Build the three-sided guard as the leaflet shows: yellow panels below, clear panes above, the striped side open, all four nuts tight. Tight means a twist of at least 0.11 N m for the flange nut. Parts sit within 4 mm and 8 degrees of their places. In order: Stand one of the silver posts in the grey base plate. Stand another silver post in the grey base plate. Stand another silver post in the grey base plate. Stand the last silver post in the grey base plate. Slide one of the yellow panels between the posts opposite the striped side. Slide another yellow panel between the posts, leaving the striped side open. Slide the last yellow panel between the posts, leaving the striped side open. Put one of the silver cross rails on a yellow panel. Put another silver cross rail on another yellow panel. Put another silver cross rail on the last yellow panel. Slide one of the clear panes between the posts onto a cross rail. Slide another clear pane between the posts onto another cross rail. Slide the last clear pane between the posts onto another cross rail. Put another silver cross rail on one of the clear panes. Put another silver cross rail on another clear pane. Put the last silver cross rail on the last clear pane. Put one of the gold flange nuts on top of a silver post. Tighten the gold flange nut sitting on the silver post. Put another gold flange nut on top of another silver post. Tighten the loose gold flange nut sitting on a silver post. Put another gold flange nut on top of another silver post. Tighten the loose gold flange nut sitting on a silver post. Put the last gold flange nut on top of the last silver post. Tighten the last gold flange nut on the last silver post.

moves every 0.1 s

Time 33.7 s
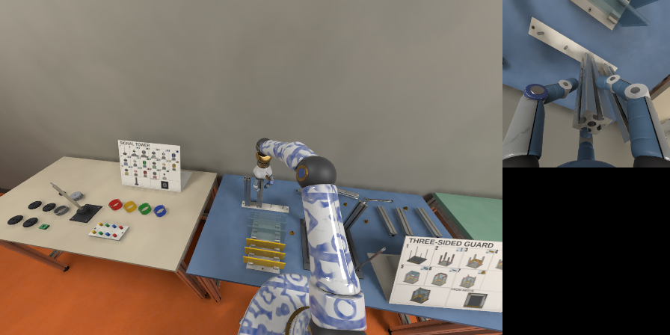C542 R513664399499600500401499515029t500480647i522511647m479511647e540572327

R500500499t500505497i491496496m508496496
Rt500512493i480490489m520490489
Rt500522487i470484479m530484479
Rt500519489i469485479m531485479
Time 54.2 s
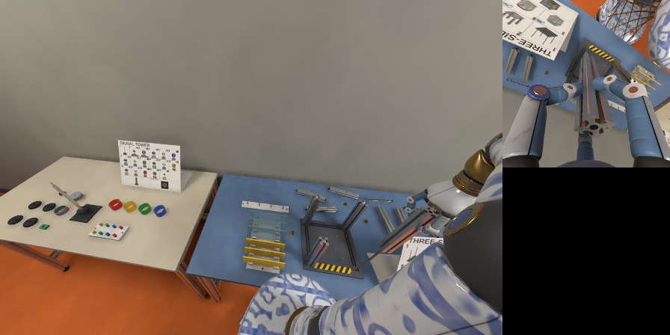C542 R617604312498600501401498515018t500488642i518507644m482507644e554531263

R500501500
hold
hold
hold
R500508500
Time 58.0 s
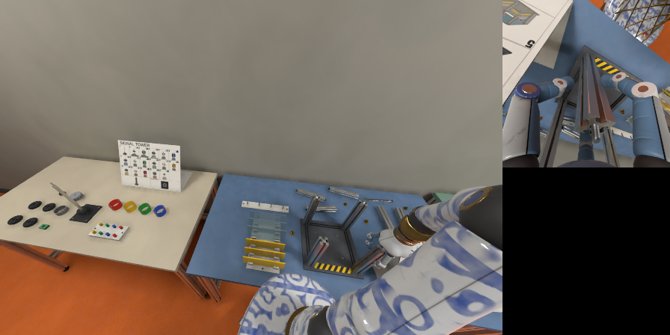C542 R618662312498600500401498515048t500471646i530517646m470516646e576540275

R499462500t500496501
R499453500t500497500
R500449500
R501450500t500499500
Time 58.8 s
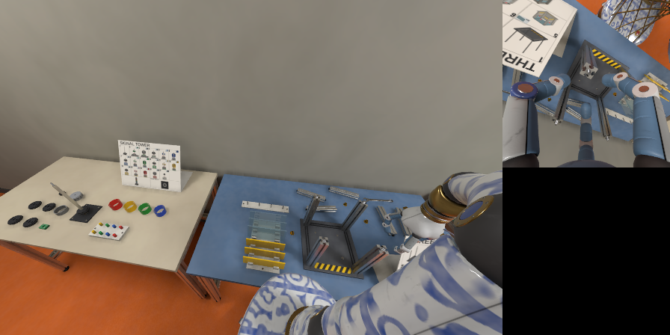C542 R618630312498600501401498515051t500466646i529517646m470517646e560533266

hold
hold
B501497500
B504487500
B508473500
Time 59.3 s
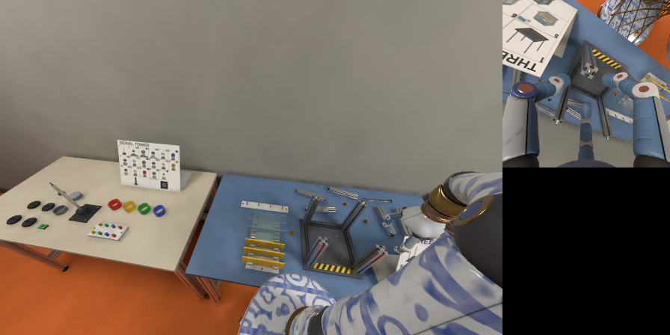C542 R618630312498600500401498515051t500466646i529517646m470517646e562533266

B512460500
B515451500
R501500500 B516446500
B516446500
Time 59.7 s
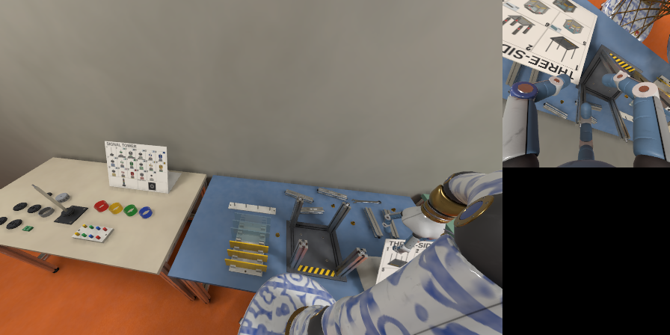C542 R618630312498600500401498515051t500466646i529517646m470517646e564533267

B515450499
B512458499
B509469500
B505484500
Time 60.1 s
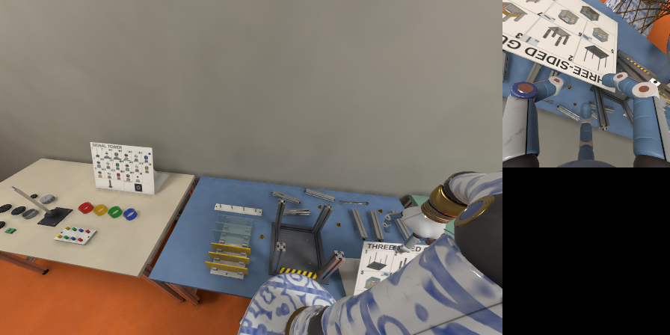C542 R617630312498600500401498515051t500466646i529517646m470517646e560533266

hold
hold
hold
hold
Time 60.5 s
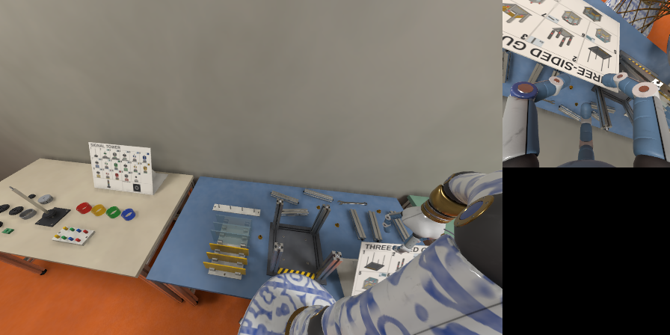C542 R618630312498600500401498515051t500466646i529517646m470517646e560533266

hold
R489497506500502500500i499500500
R478495513500505500500t500506500i495497500m505497500
R463500521500508500500t500511500i490494500m510495500
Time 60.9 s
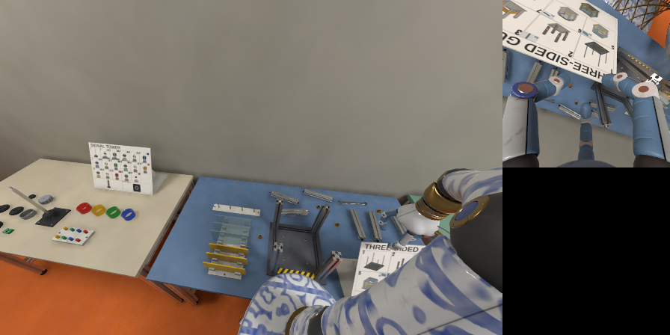C542 R613629314498600500402498518049t500467646i528516646m471516646e558532266

R451507527500510500500t500508500i493496500m507496500
R445511531500512500500t500506498i491495497m509495497
R444512532500514500500t500501500i499499500m501499500
R443513532500516501500t500503500i496498499m504498499
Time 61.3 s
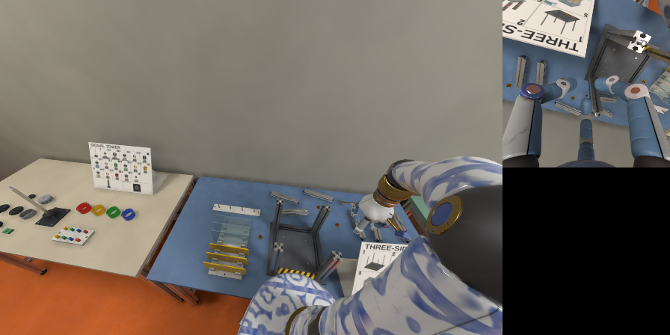C542 R591633327499600500406499535029t500477645i519511645m481511645e552532267

R442513532500517501500t500512496i485492493m515492493
R441513530500517500500t500501501i500500501m501500501
R440514526500518501500t500506498i492495497m508495497
R439514521500519501500t500494503i508504504m492504504
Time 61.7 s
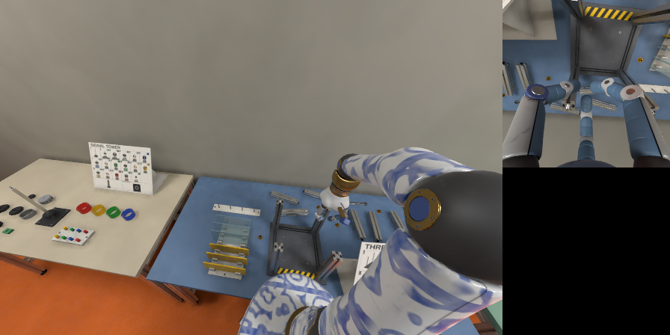C542 R567639339500600500418500558017t500482645i514508644m486508644e551532273

R437514515500519501500
R435514507501520500500
R434514499501520501500
R435514491500520501500
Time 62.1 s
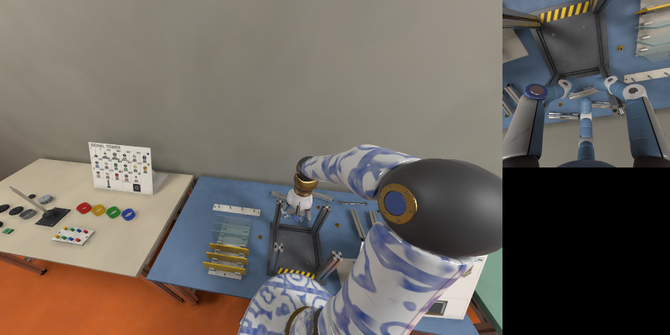C542 R539645343500600500438500579027t500478647i519510646m481511646e546533278

R437513485500520501500
R439513478500519501500
R440513473500519501500
R441513471500519501500
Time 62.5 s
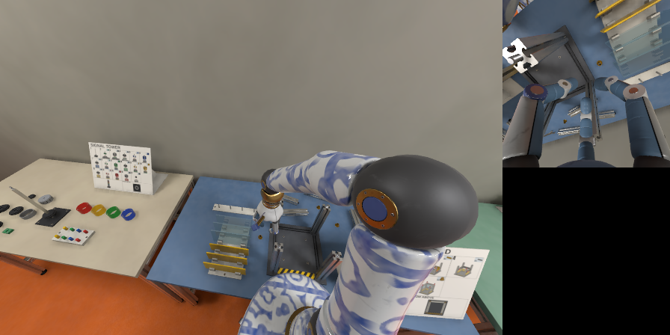C542 R513651335500600501463500593028t500478647i519511646m481511646e539534279

R442513471499519501500
R442516470499518501500
R444521472500518501500
R448529473500517501500
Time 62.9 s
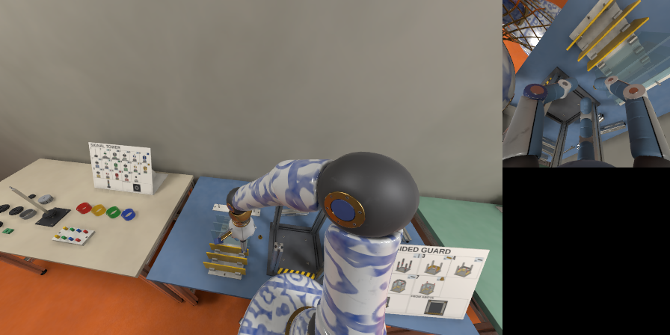C542 R489658322501600500489500599028t500478647i519511646m481511646e530536284

R452537476499516501500
R462546482499514501500
R474550487500512501500
R486543492501508501500
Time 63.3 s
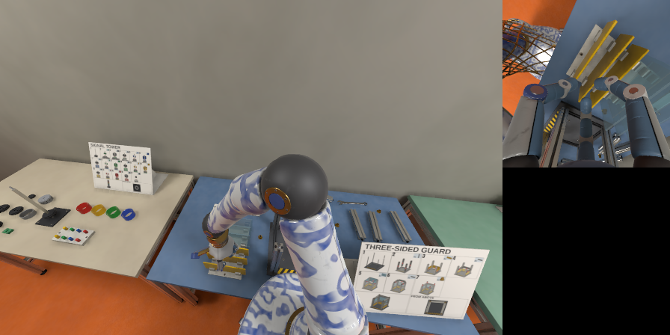C542 R472676314501600499510501599028t500478647i519511646m481511646e513546294

R494531497501505502500
R499517500
hold
hold
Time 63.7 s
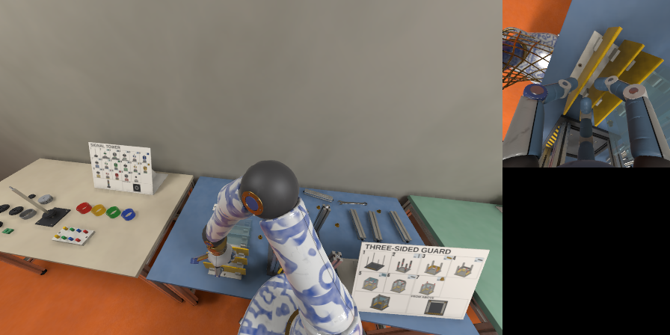C542 R471685313499600500515500599028t500478647i519511646m481511646e506550297

hold
hold
hold
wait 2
R501506501500500499500
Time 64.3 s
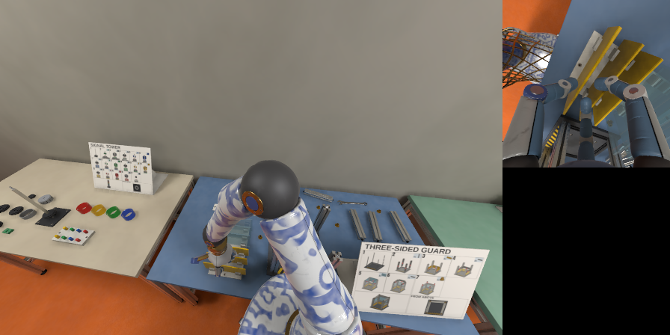C542 R471685313499600500515500599028t500478647i519511646m481511646e506550297

R501513501501500498500t500503500i498499501m502499501
R500518501t500506500i496498501m504498501
R500518500i496498500m504498500
R501517500t500506500i494497500m505497500
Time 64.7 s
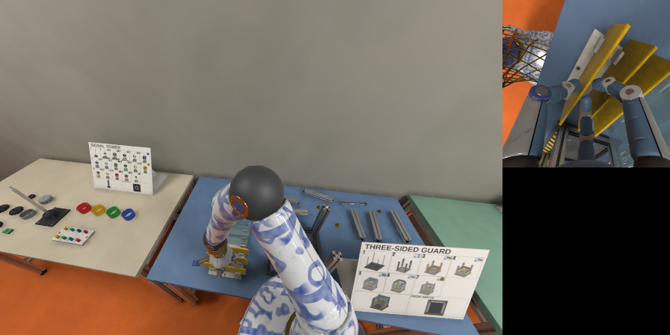C542 R471692314501600501514499599019t500483647i516509647m484509647e501555298

R501514500t500505500i494497500m505497500
Rt500505500i495497500m505497500
R500502500t500506500i494497500m505497500
Rt500501499i494497499m506497499
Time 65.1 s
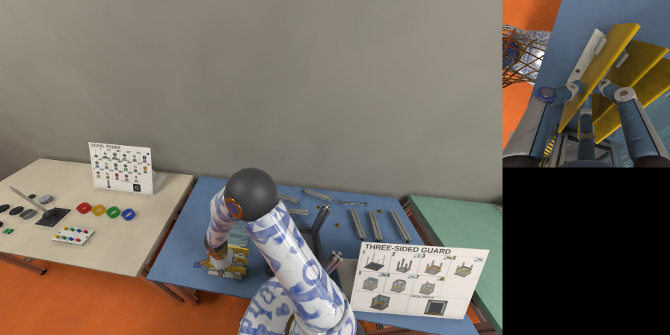C542 R471695314501600501514499599008t500488648i510506648m489507648e499557300

R500500500t500500499i499499499m506497499
Rm506496499
Ri499498499m503497499
Rt500507497i492495496m506496495
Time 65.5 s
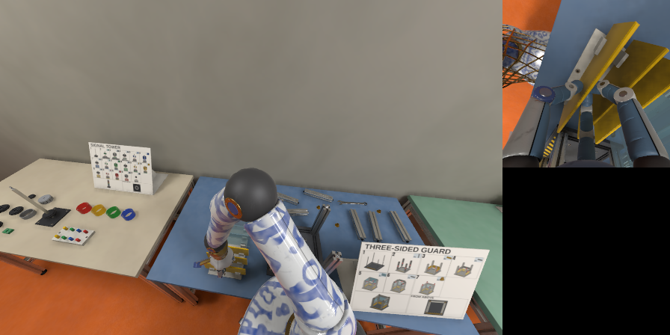C542 R471695314501600501514499599005t500486647i509505647m493505647e499557299

Rt500512494i486492492m511493491
Rt500515493i483490490m515490489
R500498500i485490490
R500492500
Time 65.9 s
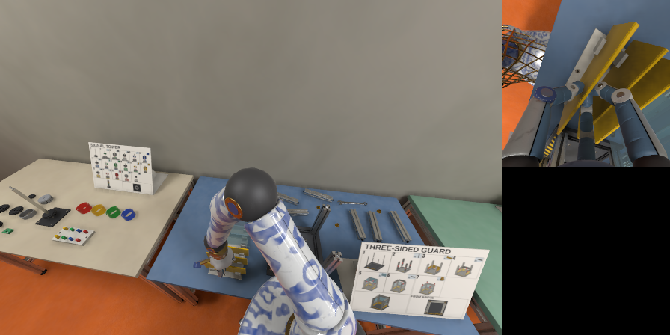C542 R471695314501600501514499599001t500488646i506504646m494504646e499557299

R501485500
R501481500
R500482500
R500489500
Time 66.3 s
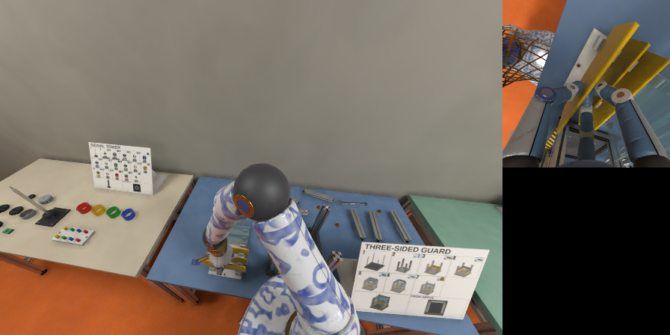C542 R471687314501600501514499599001t500488647i506504646m494504646e503552297

R500496500
hold
hold
R500486499e511492498
R500472499
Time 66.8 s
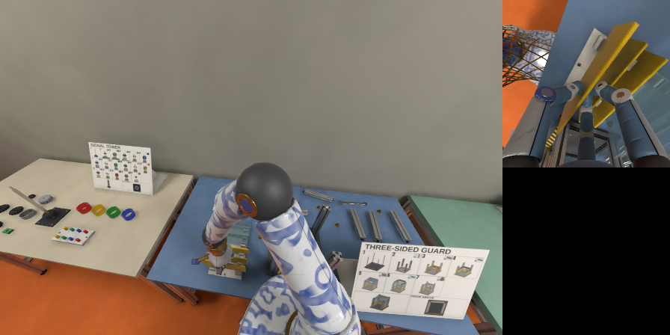C542 R471685313501600501514499599001t500488647i506504646m494504646e506550296

R501459500500500501500
R502451501
R505447503
R509447505499500500500t500513493m513490491
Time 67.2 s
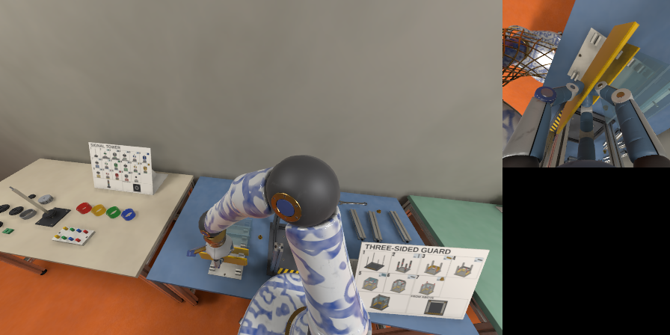C542 R472666314500600501515499599001t500488647i506504646m494504646e518540288

R515449508499500501500
R521452512
R528457516499500501500
R533463519
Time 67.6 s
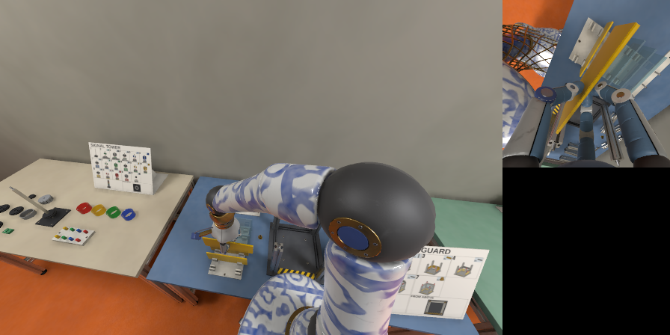C542 R480645319498600501515499599001t500488647i506504646m494504646e530533275

R539470522498500501500
R542476524
R545482526
R546486526500500500500
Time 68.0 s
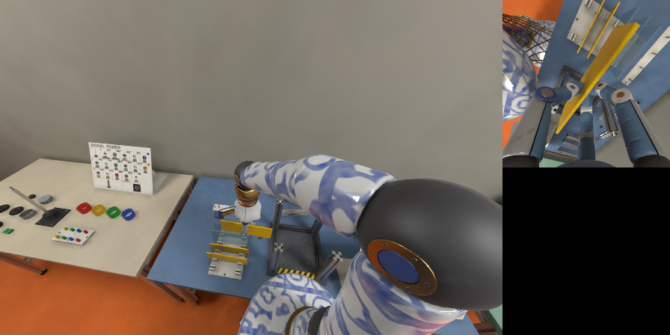C542 R498634328496600499515501599001t500488647i506504646m494504646e536531268

R548489526500500501500
R548490526t499514492
R547491527499500500500
R547491527499500500500
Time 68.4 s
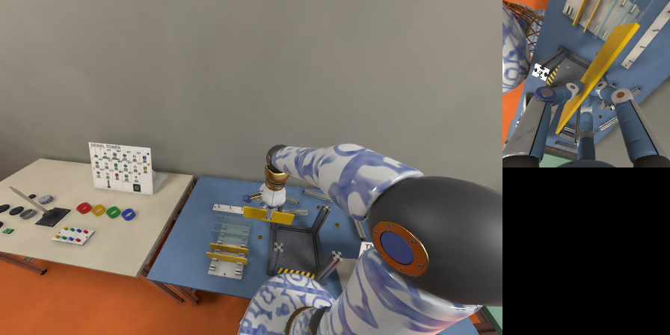C542 R518630339494600499514502599001t500488646i506504646m494504646e539531269

R548491527
R548490526500500500500
R547491526500500501500
R547493526
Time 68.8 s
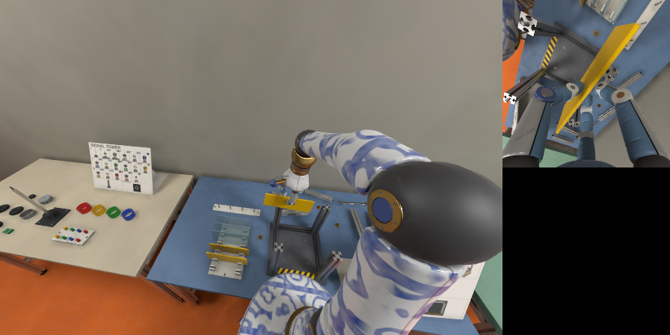C542 R538626351493600497514504599001t500489646i506504646m494504646e543533277

R546497526
R543503524
R531511517500500500500
R517516509
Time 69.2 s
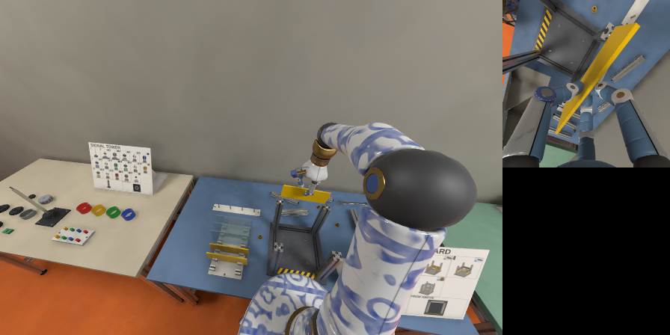C542 R555627360492600497514504599001t500489646i506504646m494504646e548537286

R506512504501500500500
Rt499514492i486489490m512491491
hold
R500500499t499514492
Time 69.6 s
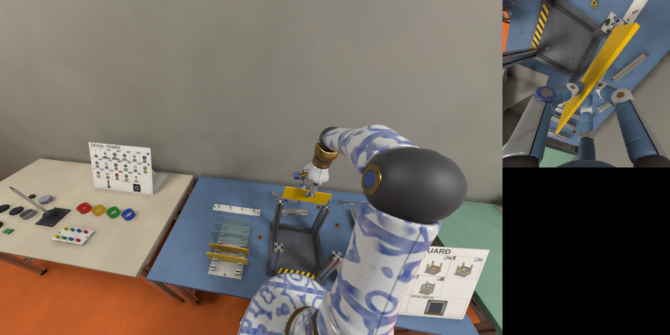C542 R557631361492600497514504599001t500488646i506504646m494504646e549537288

R500500500t499514492m512491492
Rt499514492
Rt499514492i487490490
R499501500500499499500t499514492
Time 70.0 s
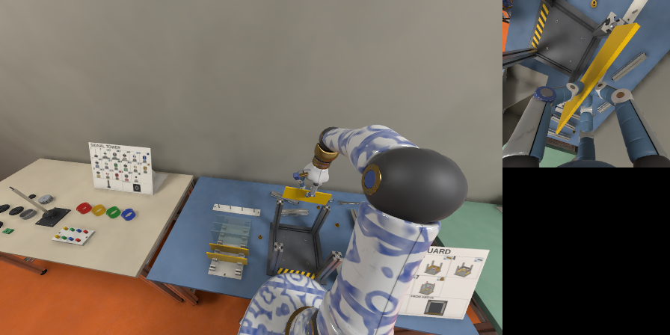C542 R557631361492600498514504599001t500489646i506504646m494504646e549537288

R499503501t499514492
R500506501500499499500t499514492
R500508500t499514492
R500510500t498514492
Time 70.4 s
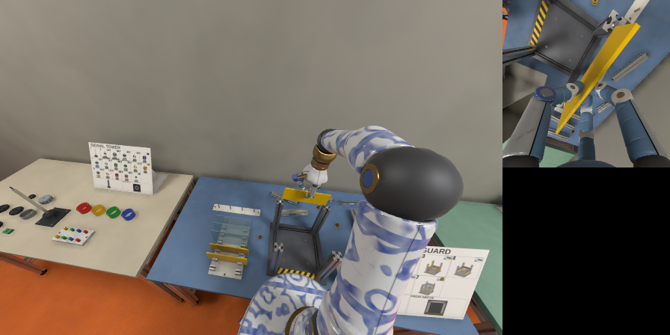C542 R557633361493600497513503599001t500488646i506504646m494504646e549538289

R500510500t498514492
R501508500t498514492
R501506499t498514492i487490491
R502505499t498514492
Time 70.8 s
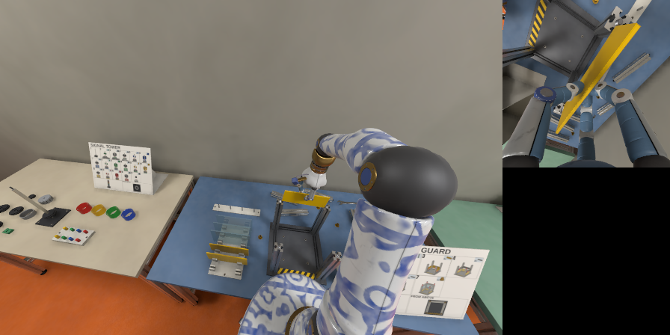C542 R557637361493600497513504599001t500488646i506504646m494504646e550539290

R502504500t498514492
R501504500500500499500t498514492
R499506500500500498500t498514492
R497509500499500496500t498514492
